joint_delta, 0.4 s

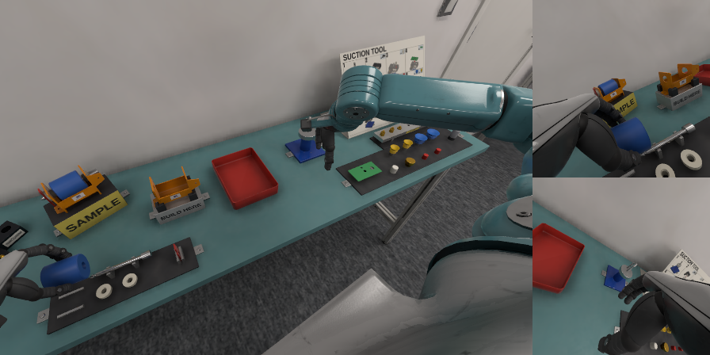R joints 51 81 -52 125 51 -84 75, 408 -407 181, -12 1 -99, 85 -52 -11, 71, tips 15 4 124, 21 90 126, 4 89 125. L joints 17 46 -25 112 45 -44 34, 489 204 100, 14 -44 -89, -97 11 -21, 48, tips 16 -14 124, 21 -76 125, 4 -77 125. Torso joints 380. Base. Head -33 48. Camera 112 -43 585, 57 -36 -74, -54 -84 0

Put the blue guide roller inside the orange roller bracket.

R500501500500500501500499t500500500i500500500m500500500 L627368446491405361564485t502470493i499520496m500512497 B500500500 E501500
